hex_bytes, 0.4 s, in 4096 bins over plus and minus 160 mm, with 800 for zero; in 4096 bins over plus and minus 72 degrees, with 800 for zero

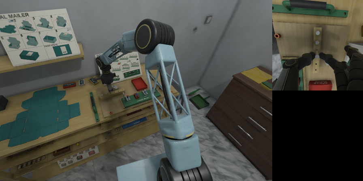R -224 722 730, -3 100 4, -39 -5 92, 9, tips 0 -19 175, 30 95 176, 0 14 177, -30 96 176. Camera 1635, 0 71 70, 100 0 0

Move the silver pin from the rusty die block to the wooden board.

7FC7FD87B800800800FFF800800800800800800800800800800800800
